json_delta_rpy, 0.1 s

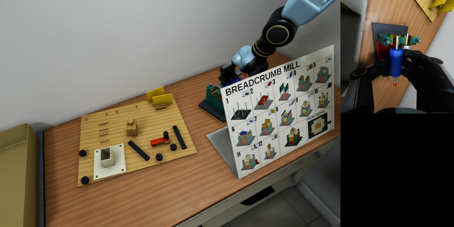R 674 -160 134, 38 10 -92, 88 25 39, 28, tips 0 -30 175, 30 22 177, 0 22 178, -30 22 177. Base. Camera 220 311 653, 62 -25 -74, -45 -89 -8

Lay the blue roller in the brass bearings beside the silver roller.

{"arm": {"position": {"x": 0.1, "y": 2.0, "z": -1.0}, "grip": 0.09}}
